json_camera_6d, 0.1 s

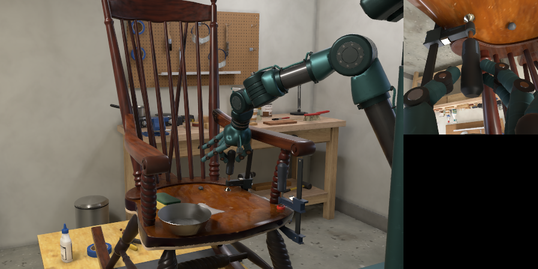R 105 80 1494, -13 76 64, -99 -9 -9, 26, tips 0 -24 144, 35 102 129, 12 20 146, -12 21 146, -35 98 133. Camera 1392, 0 -98 -17
{"arm": {"position": [0.105, 0.080, 1.494], "rotation": [0.015, 0.644, -0.765, -0.992, -0.088, -0.094], "gripper": 0.026, "thumb": [0.000, -0.024, 0.144], "index": [0.035, 0.102, 0.129], "middle": [0.012, 0.020, 0.146], "ring": [-0.012, 0.021, 0.146], "little": [-0.035, 0.098, 0.133]}}

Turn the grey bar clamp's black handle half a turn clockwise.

{"arm": {"position": [0.105, 0.080, 1.494], "rotation": [0.015, 0.643, -0.765, -0.992, -0.088, -0.093], "gripper": 0.005, "thumb": [0.000, -0.015, 0.144], "index": [0.035, 0.102, 0.129], "middle": [0.012, 0.014, 0.146], "ring": [-0.012, 0.014, 0.146], "little": [-0.035, 0.102, 0.129]}}
